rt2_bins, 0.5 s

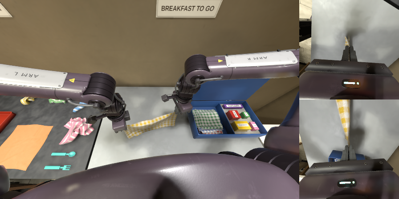R 374 -197 182, 0 0 -100, 99 14 0, 2. L 330 93 183, 0 0 -100, 99 14 0, 2. Base. Head -8 54. Camera 127 -11 669, 58 -8 -81, -14 -99 0

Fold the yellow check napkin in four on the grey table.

0 158 118 140 128 127 180 255 103 101 141 128 128 181 244 128 128 128 128 128
